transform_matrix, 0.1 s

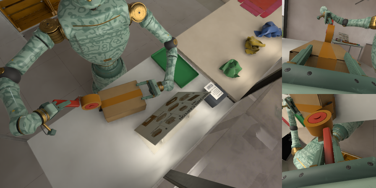R 488 -280 1014, -46 61 -64, -1 -73 -69, 22. L 493 127 874, 0 -98 19, -100 0 0, 90. Base. Camera 850 -48 1765, -35 18 -92, 36 93 5
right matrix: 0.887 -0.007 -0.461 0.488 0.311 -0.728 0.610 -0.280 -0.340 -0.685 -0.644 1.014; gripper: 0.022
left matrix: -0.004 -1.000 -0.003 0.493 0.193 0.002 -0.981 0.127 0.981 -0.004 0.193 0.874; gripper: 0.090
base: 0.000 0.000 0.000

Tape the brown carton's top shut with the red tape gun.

right matrix: 0.887 -0.009 -0.463 0.490 0.299 -0.753 0.587 -0.262 -0.353 -0.659 -0.664 1.025; gripper: 0.000
left matrix: -0.007 -1.000 -0.005 0.493 0.172 0.004 -0.985 0.128 0.985 -0.008 0.171 0.867
